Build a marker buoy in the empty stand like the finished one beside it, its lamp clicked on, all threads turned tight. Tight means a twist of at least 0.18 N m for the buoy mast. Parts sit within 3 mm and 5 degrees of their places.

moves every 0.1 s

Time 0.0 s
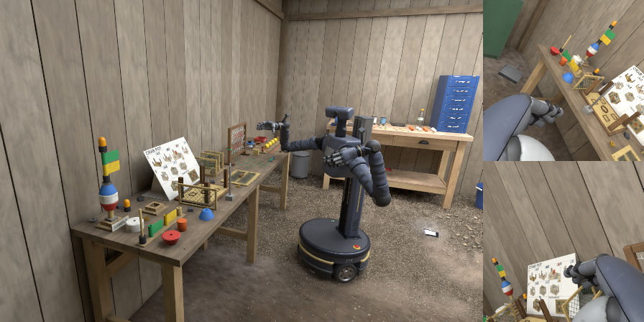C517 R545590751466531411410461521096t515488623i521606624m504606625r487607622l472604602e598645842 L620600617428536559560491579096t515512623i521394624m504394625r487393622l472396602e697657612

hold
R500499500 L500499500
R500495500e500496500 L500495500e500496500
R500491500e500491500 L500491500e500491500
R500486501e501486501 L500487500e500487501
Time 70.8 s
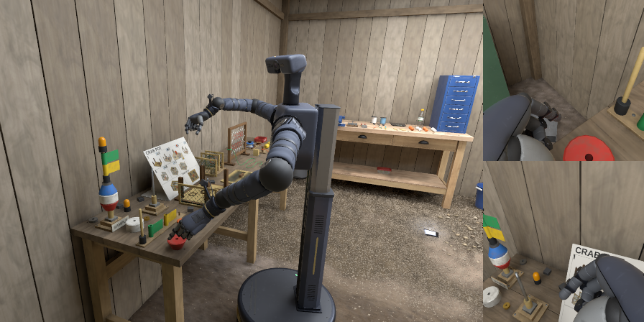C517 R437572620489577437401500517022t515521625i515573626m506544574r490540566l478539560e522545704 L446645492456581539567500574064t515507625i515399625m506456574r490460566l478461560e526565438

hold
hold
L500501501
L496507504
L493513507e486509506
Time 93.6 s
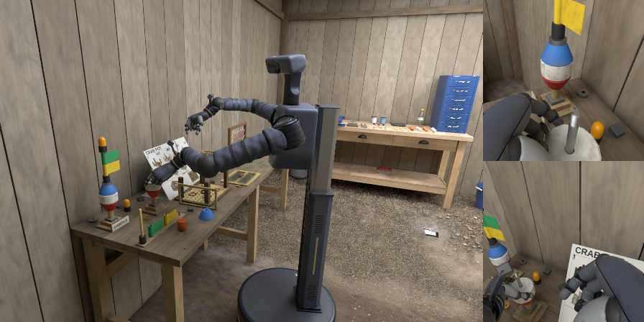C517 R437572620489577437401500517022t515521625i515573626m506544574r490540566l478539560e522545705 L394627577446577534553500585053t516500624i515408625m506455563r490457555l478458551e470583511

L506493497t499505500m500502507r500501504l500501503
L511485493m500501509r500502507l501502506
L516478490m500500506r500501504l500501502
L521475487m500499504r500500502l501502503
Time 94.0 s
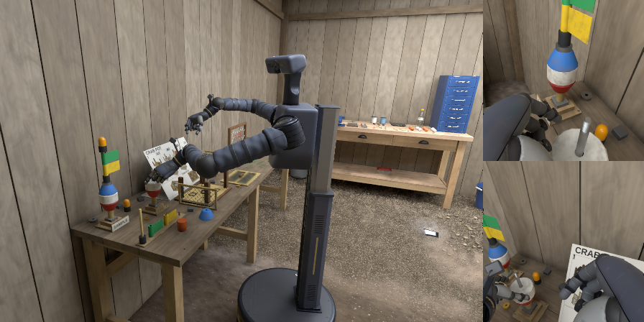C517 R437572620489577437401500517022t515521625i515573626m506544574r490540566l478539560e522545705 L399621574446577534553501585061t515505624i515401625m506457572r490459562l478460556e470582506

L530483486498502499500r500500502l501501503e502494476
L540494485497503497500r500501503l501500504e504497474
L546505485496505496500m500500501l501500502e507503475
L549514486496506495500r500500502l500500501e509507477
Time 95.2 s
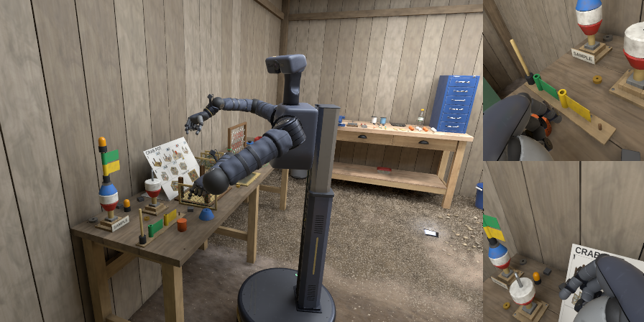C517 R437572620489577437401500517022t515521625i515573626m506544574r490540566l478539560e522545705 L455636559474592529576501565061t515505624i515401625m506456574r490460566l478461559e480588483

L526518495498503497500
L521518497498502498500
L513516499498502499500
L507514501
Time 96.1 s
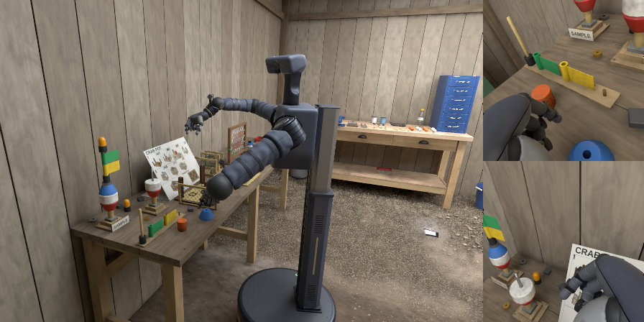C517 R437572620489577437401500517022t515521625i515573626m506544574r490540566l478539560e522545705 L465645558479594527579500562061t515505624i515401625m506456574r490460566l478461559e483593483

L498508502t500495500i500505500
L496515504t500495500
L495520506t500495500i500504500e500506507
L495521506t500496501i500504501r500500499e500506508
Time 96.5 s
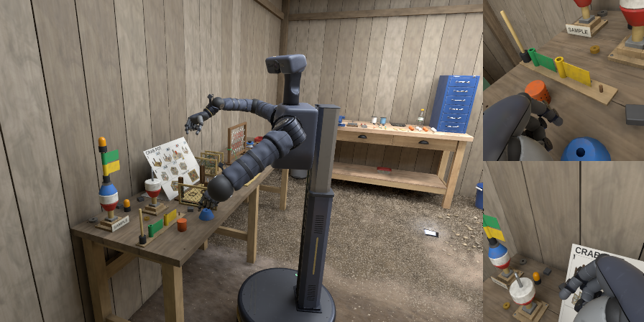C517 R437572620489577437401500517022t515521625i515573626m506544574r490540566l478539560e522545704 L463651560479594527579500562053t515500624i515407625m506456574r490460566l478461559e484595484

L496519505t500498500i500502500r500499500e501506507
L497515504t500495500i500505500m500500499r500500499
L498510503t501488500i501511500m500500497r500500497l501499498
L499506502t500501500i500499500m500501500r500500501l501500500
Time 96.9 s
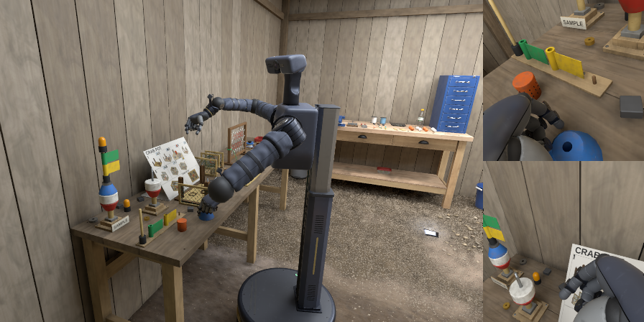C517 R437572620489577437401500517022t515521625i515573626m506544574r490540566l478539560e522545704 L462658562479594527579500562043t515493625i515414626m506456573r490460565l479461559e484597487

L500503501m500500501r500500501l500500501
hold
hold
L500500499
hold
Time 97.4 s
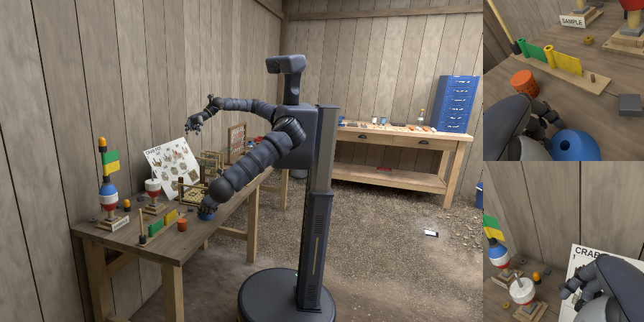C517 R437572620489577437401500517022t515521625i515573626m506544574r490540566l478539560e522545704 L462659562479594527579500562049t515497625i515409626m506456574r490460566l478461560e484598487

hold
Lt500497500i500503500
L500500500499499499500
hold
L500500500500500500500t500497500i500503500
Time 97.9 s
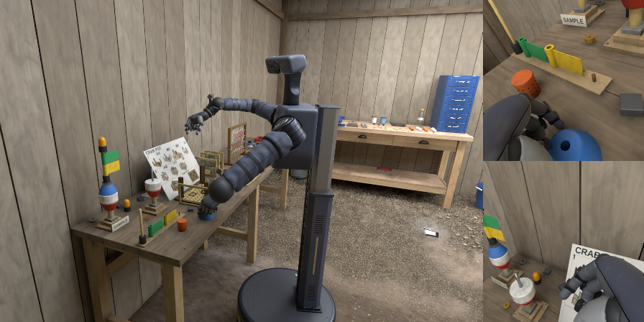C517 R437572620489577437401500517022t515521625i515573626m506544574r490540566l478539560e522545704 L462659562479594526578500562045t515495625i515412626m506456574r490460566l478461560e484598487

Lt500497500i500503500
Li500503500
Lt500497500i500503500
Li500503500
Lt500497500i500504500
Lt500497500i500504500
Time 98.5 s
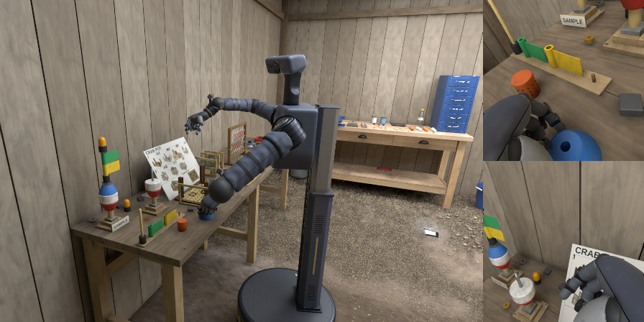C517 R437572620489577437401500517022t515521625i515573626m506544574r490540566l478539560e522545704 L462659562479594526578500562038t515491625i515417626m506456574r490460566l478461560e484598487

Lt500497500i500504500
Lt500501500i500500499
Lt501492499i501508499m500500499r500500499l501500499
L500499500t501482498i501517498m500500497r500500497l501500497
L500494500t501475496i502523496
L499488499i502523496m500500497r500500497
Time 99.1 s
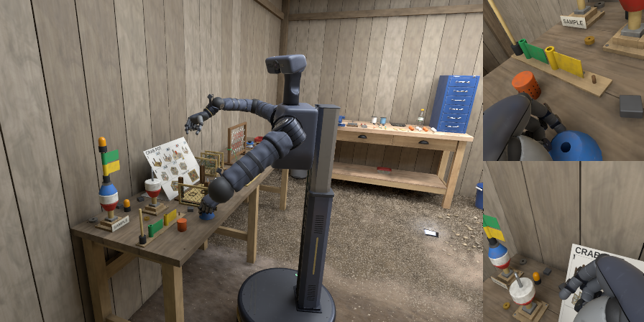C517 R437572620489577437401500517022t515521625i515573626m506544574r490540566l478539560e522545704 L462657562479594526578500562033t515487624i515421625m506456571r490460563l479461557e484598487

L496480500t502474495i503525494m500500497r500500497l501499497
L492474501501499500500i503526494m500500497e492487499
L485470501t502474495m500500497r500500497
L478467502500498500500m500500497r500500497l500500498
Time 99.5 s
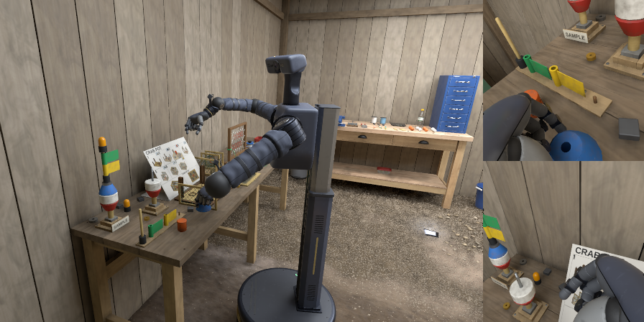C517 R437572620489577437401500517022t515521625i515573626m506544574r490540566l478539560e522545704 L457646562479594527578499563033t515487624i516422625m506456568r490460560l479460555e481593486

L472464502
L467462503500497500500m500500497r500499497l500500498e486478504
L464461503500496500500e486476505
L464460503500496500500m500500497l500499498e487477507
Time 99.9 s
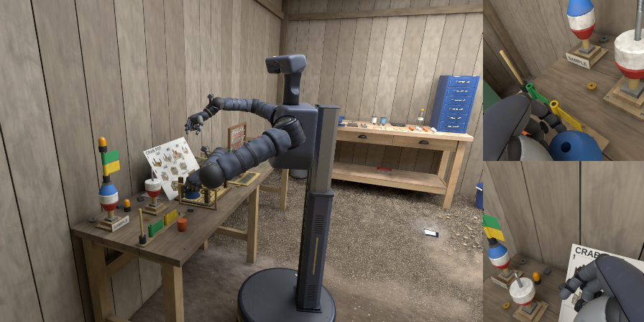C517 R437572620489577437401500517022t515521625i515573626m506544574r490540566l478539560e522545705 L443629563478594526574499567033t515487624i516422625m506456565r490459557l479460552e476584487

L463461502500496501500e488478508
L463462502500495501500m500499498r499499499e488478511
L462462503500495500500
L463463504500496500500r499499499l500499500
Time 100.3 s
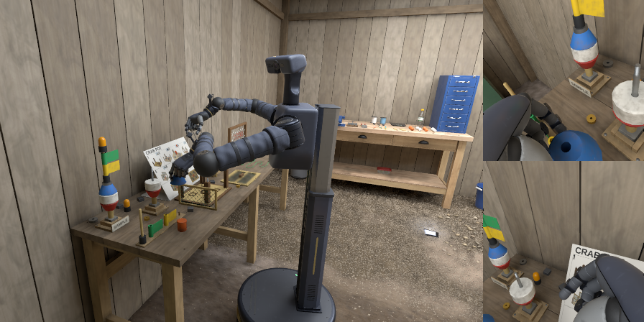C517 R437572620489577437401500517022t515521625i515573626m506544574r490540566l478539560e522545705 L426613564476594524570500572033t515487624i516422625m506455562r490458556l478459551e471575491

L465466504500497501500
L467469504500498501500
L470474503500498500500
L473479504500498500500e494485513
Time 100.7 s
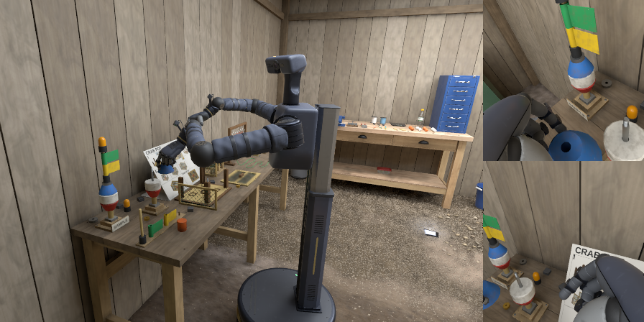C517 R437572620489577437401500517022t515521625i515573626m506544574r490540566l478539560e522545705 L413601565475594523567500574033t515487624i516422625m506455562r490458556l478458551e468568497

L476485505e495486512
L479491506500499501500
L485499506
L491504505
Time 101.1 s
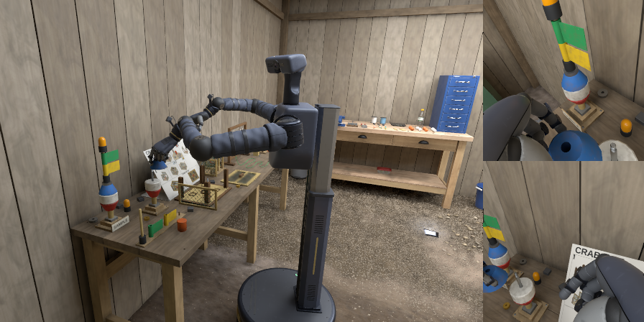C517 R437572620489577437401500517022t515521625i515573626m506544574r490540566l478539560e522545705 L405598568475594523566500575033t515487624i516422625m506455562r490458556l478458551e466564502

L496504503
hold
hold
hold
L495501505t503474495r500499500
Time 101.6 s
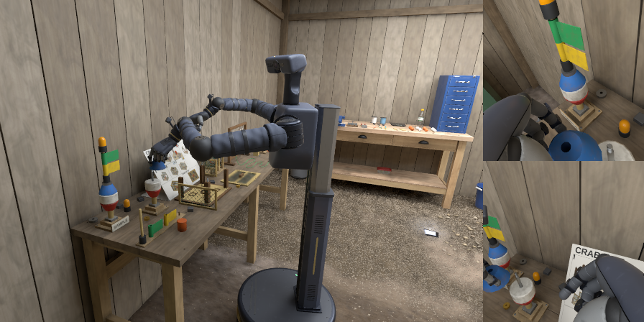C517 R437572620489577437401500517022t515521625i515573626m506544574r490540566l478539560e522545705 L404599568474594523566500575033t515487624i516422625m506455562r490458556l478458551e466564503

L488502510500501500500
L484503515
L483503516499501500500
L486502514
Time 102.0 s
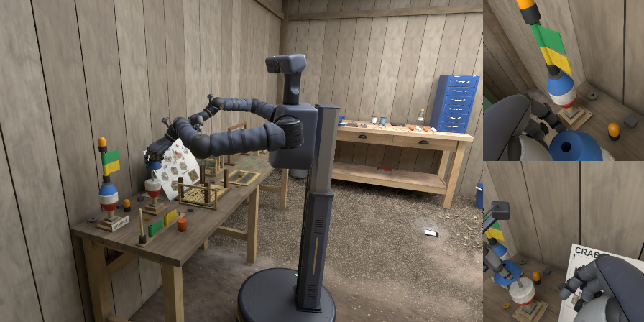C517 R436572620489577437401500517022t515521625i515573626m506544574r490540566l478539560e522545705 L397600574475594522567500574033t516487624i516422625m506455562r490457556l478458551e465564510

L490501509499501501500
L493501505
L495501503
L498502502
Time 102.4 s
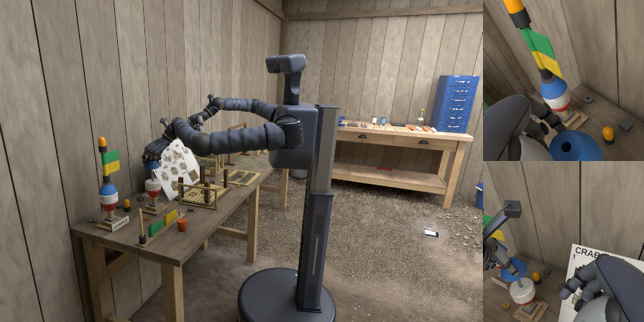C517 R437572620489577437401500517022t515521625i515573626m506544574r490540566l478539560e522545705 L394601576474594522568501573033t516487624i516422625m506455562r490457556l478458551e464563515

L500504501
L501505500
L501505500
L500504500
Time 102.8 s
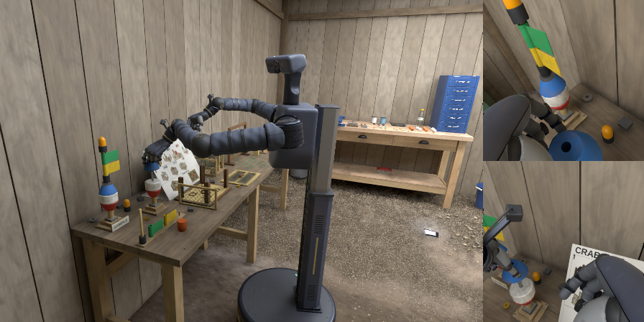C517 R437572620489577437401500517022t515521625i515573626m506544574r490540566l478539560e522545705 L394603577474594522568501573033t516487624i516422625m506455562r490457556l478458551e465564515

L500504500
hold
hold
hold
L500503499501500500500
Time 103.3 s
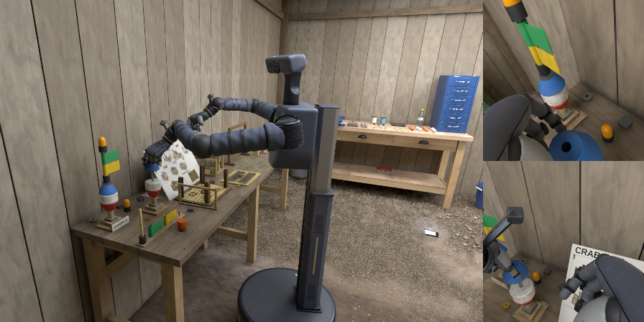C517 R437572620489577437401500517022t515521625i515573626m506544574r490540566l478539560e522545705 L394604577474594522568501573033t516487624i516422625m506455562r490457556l478458551e465565515

L500506499502499500500
L501508499
L500507500
L500506500e500500499
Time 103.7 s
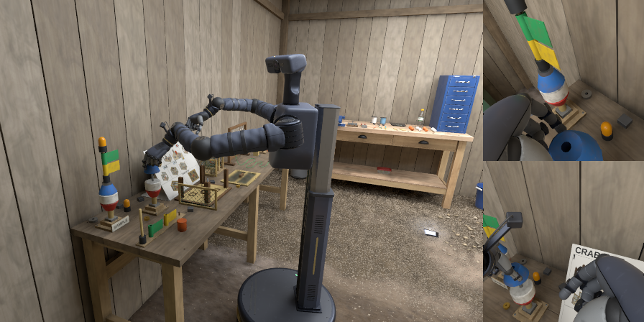C517 R437572620489577437401500517022t515521625i515573626m506544574r490540566l478539560e522545705 L394607576474594523567500574033t516487624i516422625m506455562r490457556l478458551e465567515

L500506500
hold
hold
hold
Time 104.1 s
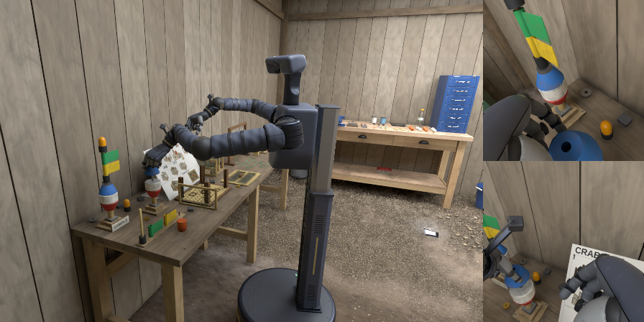C517 R437572620489577437401500517022t515521625i515573626m506544574r490540566l478539560e522545705 L394608576474594523567500574033t516487624i516422625m506455562r490457556l478458551e465567514

L501506500
L501512500
L500517500
L500518500
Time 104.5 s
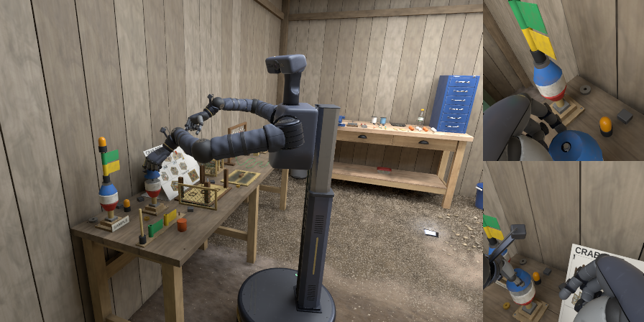C517 R437572620489577437401500517022t515521625i515573626m506544574r490540566l478539560e522545704 L394614577474594523567500574033t516487624i516422625m506455562r490457556l478458551e465569515

L500516500
L500512500
L500509500
L500506500
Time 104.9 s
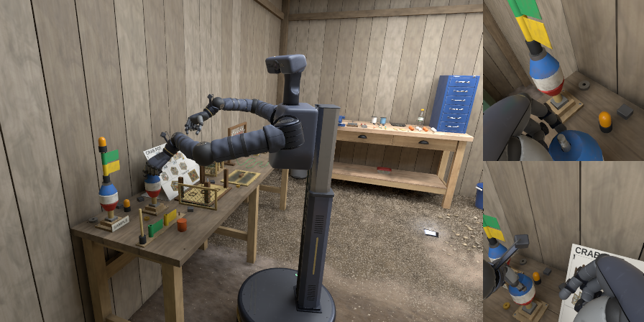C517 R437572620489577437401500517022t515521625i515573626m506544574r490540566l478539560e522545704 L394619577474594523567500574033t516487624i516422625m506455562r490457556l478458551e466572515

hold
hold
hold
L500502499499501500500t501480497i501519497
Lt500493499i500507499
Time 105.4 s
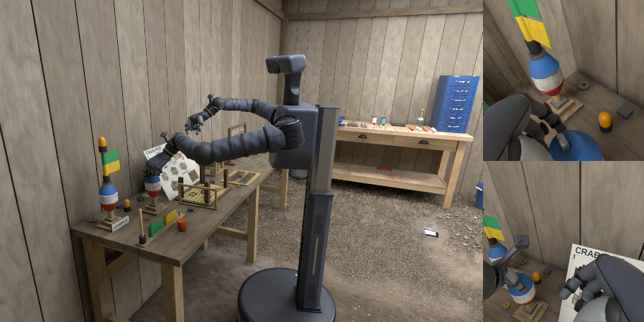C517 R437572620489577437401500517022t515521625i515573626m506544574r490540566l478539560e522545704 L394619577474594523568501574034t516487624i516421625m506455562r490457556l478458551e466573515

L500502499500500500500t500501500i500499500
Lt500502500i501498500
Lt500503500i501497500
L501500499t499504500i500496500
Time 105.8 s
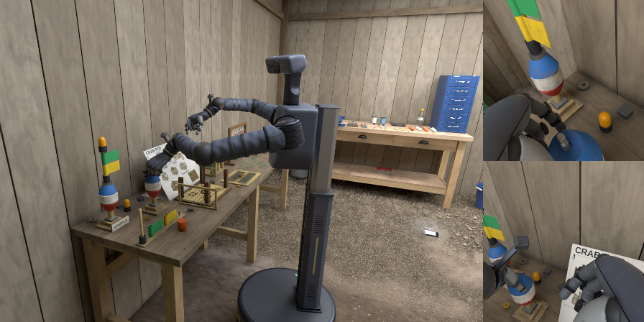C517 R437572620489577437401500517022t515521625i515573626m506544574r490540566l478539560e522545705 L394619576474594523568501574039t516490624i516418625m506455562r490457556l478458551e466573515

L503491498t499509500i499490500m500501505r500501502l500501501
L505481496t499507500i499492500m500501506r500502506l501502505e498489491
L507472493t499504500i499495500m500499507r500501505l500501504e497485488
L509467489m500500506r500501503l500501503e498485484
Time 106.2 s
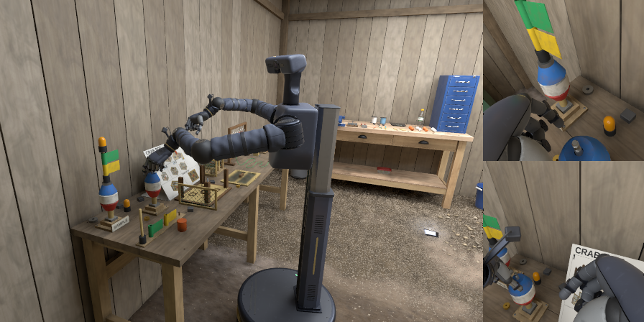C517 R437572620489577437401500517022t515521625i515573626m506544574r490540566l478539560e522545705 L397610574474594523568501574050t515498624i515410625m506455569r490459561l478460555e465569512

L511468477502500502500t500499500m500500505r500500502l500500502e500489471
L512473463504499504500m500501504r500500502e505493455
L512479452505498505500r500500502l501500502e511498445
L512484447507498507500r500500502e517500441
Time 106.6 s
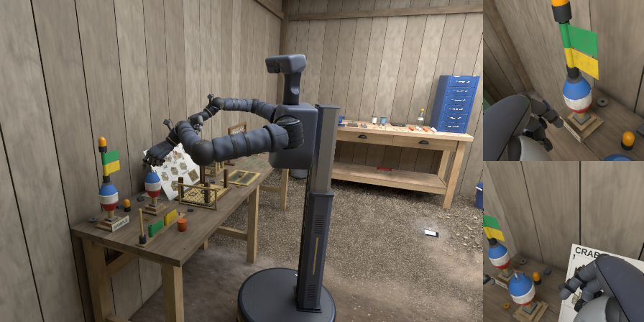C517 R437572620489577437401500517022t515521625i515573626m506544574r490540566l478539560e522545705 L402599558467590528566501575048t515497624i515410625m506456574r490459563l478460557e468566495

L513488446508498508500r500500502l500500502e523503440
L512489447508498509500r500500502l500500502e529503440
L511491450508498508500e531502447
L510492454507499507500r500501501e532500454
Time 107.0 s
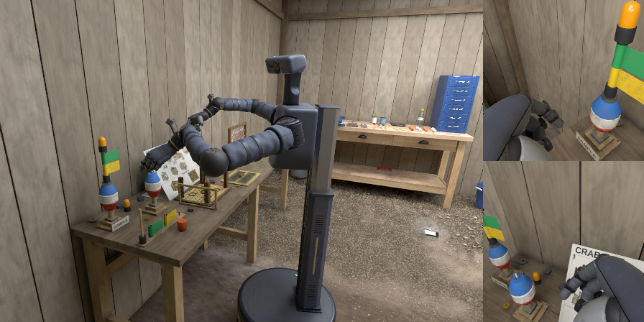C517 R437572620489577437401500517022t515521625i515573626m506544574r490540566l478539560e522545705 L406595537455581537564500577048t515497624i515410625m506456574r490459566l478460559e480567470

L509493460505499505500e529498463
L507494465503499503500e526496470
L506495471502500502500
L504496477502500502500l501501500
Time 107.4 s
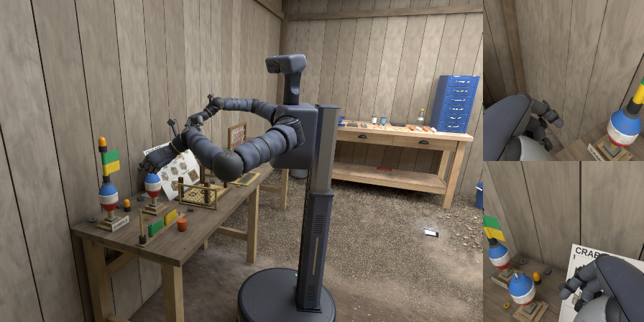C517 R437572620489577437401500517022t515521625i515573626m506544574r490540566l478539560e522545705 L409592522451577540564500577048t515497624i515410625m506456574r490460566l478460559e491566456

L503499487
L501499496
hold
hold
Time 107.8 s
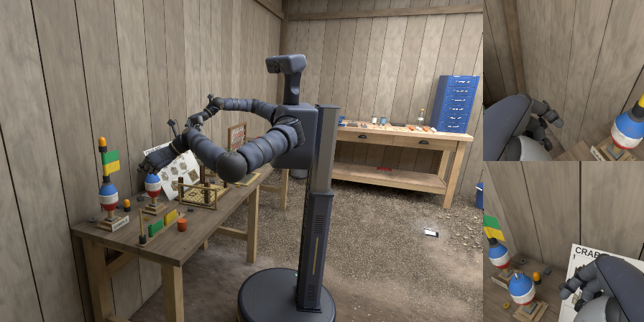C517 R437572620489577437401500517022t515521625i515573626m506544574r490540566l478539560e522545705 L410591520450577541563500577048t515497624i515410625m506456574r490460566l479461559e494565454

L500500500
hold
B500500502
B500500511
B500500524
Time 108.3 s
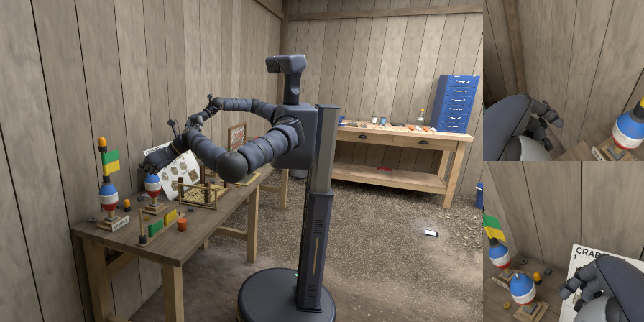C517 R436572619490577437401500516022t515521625i515573626m506544574r490540566l478539560e521545704 L410591519450577540563500578048t515497624i515410625m506456574r490460566l479461559e495565453

L500500498 B500500538
R500500497 B500500549
B500500559
R500500498500499500500 L501500499500499500500 B500500566
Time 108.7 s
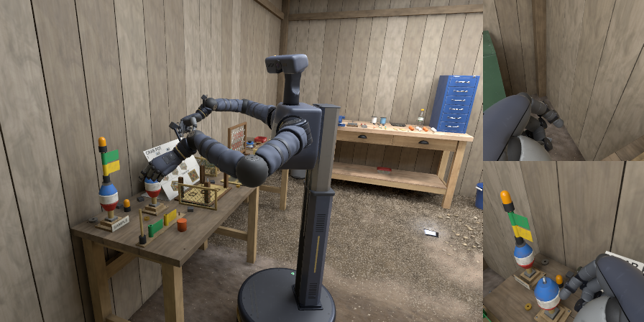C517 R431572600499577436400500502022t515521625i515573626m506544574r490540566l478539560e503545696 L419591497445577533551500586048t515497624i515410625m506456574r490460566l479461559e513565444

B500500572
L501500500 B500500576
B500500578
R501499499 B500500578
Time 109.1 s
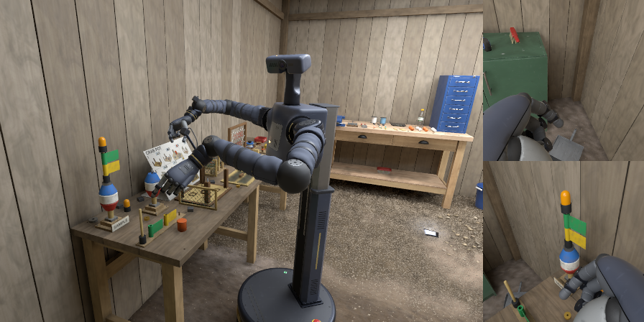C517 R428572569513577437402500479022t515521625i515573626m506544574r490540566l478539560e477545679 L439592466439577519530500595048t515497624i515410625m506456574r490460566l479461559e542565435

B500500575
B500500570
B500500563
B500500555
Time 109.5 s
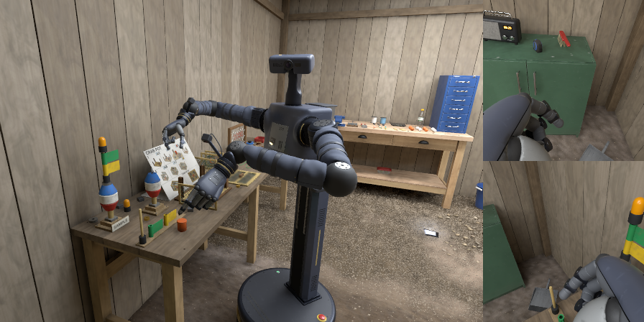C517 R432572539526577441409500459022t515521625i515573626m506544574r490540566l478539560e456545657 L464592441436577506510500600048t515497624i515410625m506456574r490460566l479461559e571565433

R499500501 B500500544
L499500501 B500500532
R499500502 B500500520
B501500509
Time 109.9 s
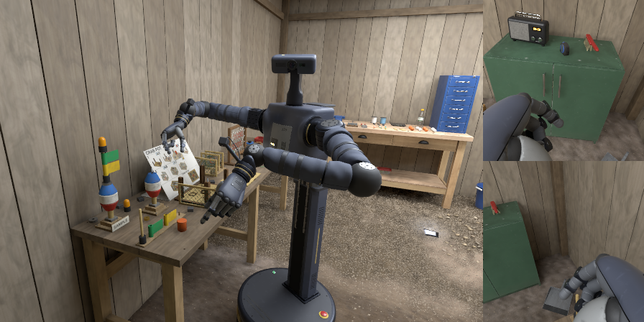C517 R436572525532577445414500450022t515521625i515573626m506544574r490540566l478539560e448545645 L478592431436577500499500600048t515497624i515410625m506456574r490460566l479461559e586565434

R500500503500501500500 L498499502500501500500 B506500509
B515500519
R499501498 L499501498500500500500 B526501535
B535502548
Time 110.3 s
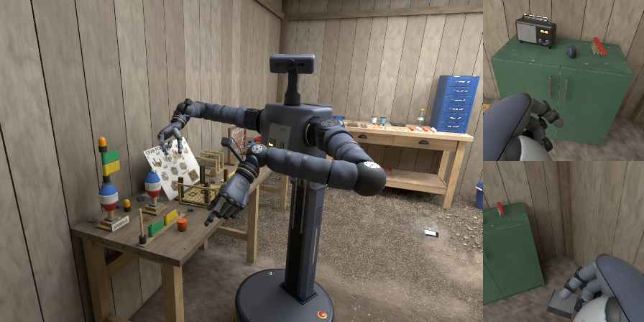C517 R434572516535577446416499446022t515521625i515573626m506544574r490540566l478539560e439545635 L482591424436576496494500600048t515497624i515410625m506456574r490460566l479461559e588565431

R498502494 L500503495 B543502558
B549503565
R501500499 L501500499 B554503572
R501500499500499500500 B556504575
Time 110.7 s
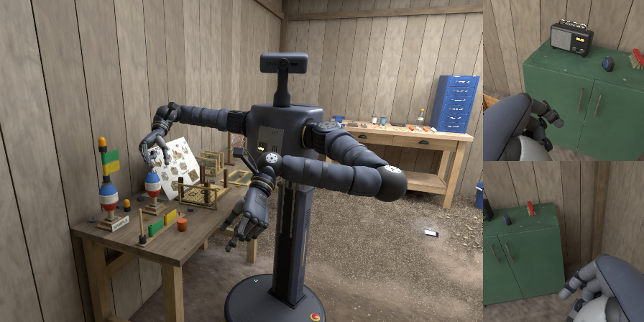C517 R431572477545577454428500431022t515521625i515573626m506544574r490540566l478539560e414545596 L496591396438577484475500597048t515497624i515410625m506456574r490460566l479461559e600565425

B556504575
B555504573
B551503567
B545503560
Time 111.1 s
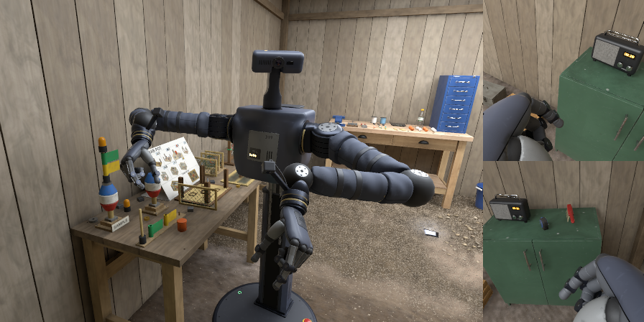C517 R439573429555577467447500415022t515521625i515573626m506544574r490540566l478539560e392545536 L521592366443577470453500588048t515497624i515410625m506456574r490460566l479461559e616565419

B538502551
R501498503 L500498503 B529502539
R500498503 B519501525
B509501511
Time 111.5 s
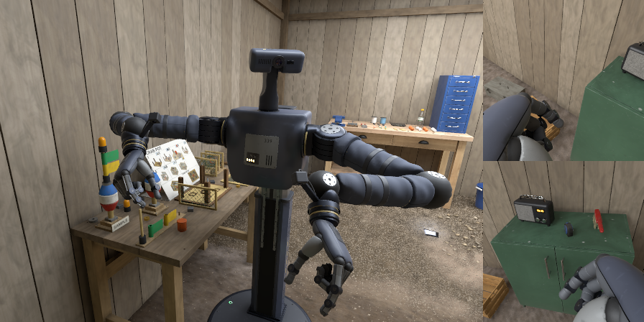C517 R445573410558577473456501410022t515521625i515573626m506544574r490540566l478539560e389545517 L533592356447577464444500583048t515497624i515410625m506456574r490460566l479461559e621565419

R499498505499501500500 L499497503
hold
hold
L500501499
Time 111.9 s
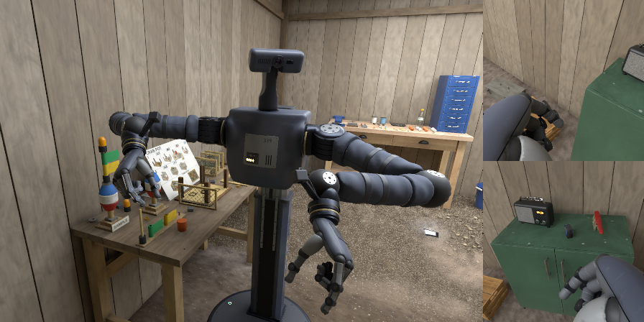C517 R445572411558577471456500410022t515521625i515573626m506544574r490540566l478539560e389545517 L533591356447577464444500583048t515497624i515410625m506456574r490460566l479461559e621565418

hold
hold
hold
hold
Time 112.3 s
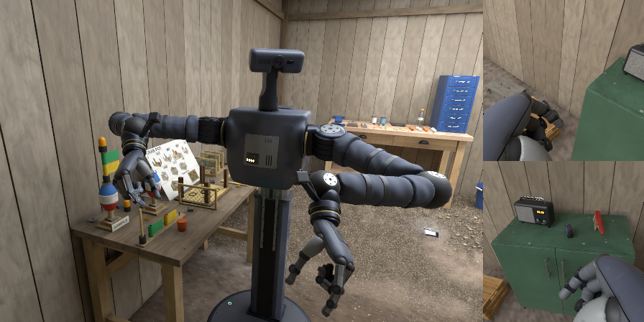C517 R445572410558577471456500410022t515521625i515573626m506544574r490540566l478539560e389545517 L533592356447577464444500583048t515497624i515410625m506456574r490460566l479461559e621565418

hold
R495504506501501501500t500498500i500501500 B500500500
R488509513503501502500t500495500i500505500
R482512519504502502500
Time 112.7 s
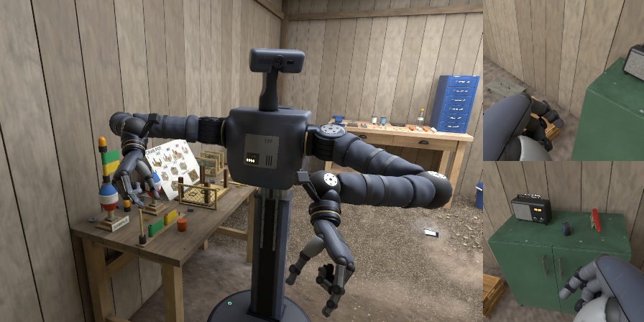C517 R443574413556578472455501411025t515519625i516574626m506544574r490540566l478539560e388546519 L533592356447577464444500583048t515497624i515410625m506456574r490460566l479461559e621565418

R478514523505503502500
R475518528506503503500
R472520531507503505500
R469522533509504505500
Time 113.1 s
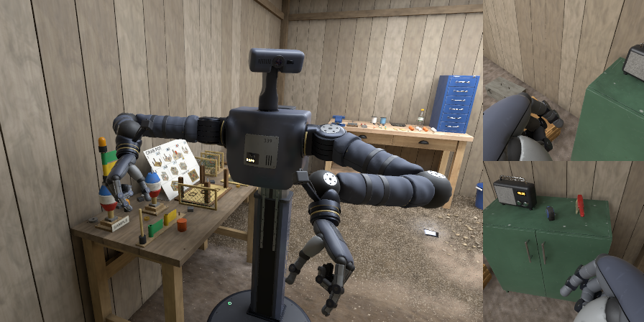C517 R432582424551583477451506413029t515516625i515578626m506544574r490540566l478539560e388548532 L533592356447577464444500583048t515497624i515410625m506456574r490460566l479461559e621565418

R468523535510505506500
R467523535511506506500
R468522534512506507500
R468523534513507508500
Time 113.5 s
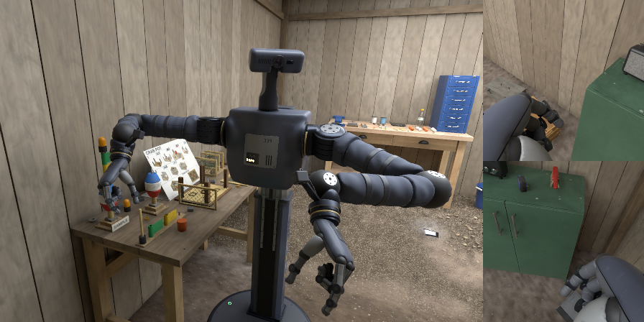C517 R417592439542590486443514419030t515516625i515578626m506544574r490540566l478539560e390550544 L533591356447577464444500583048t515497624i515410625m506456574r490460566l479461559e621565418

R469523534514507508500
R470522532515507508500
R471521530515508509500
R472520529515508509500
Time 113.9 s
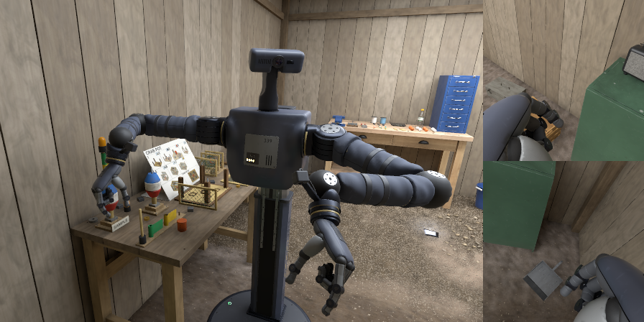C517 R404602454530596502432522430030t515516625i515578626m506544574r490540566l478539560e392551550 L533591356447577464444500583048t515497624i515410625m506456574r490460566l479461559e621565418

R473519528515508509500
R474519527515507509500
R475519526515507509500
R475519525515508509500
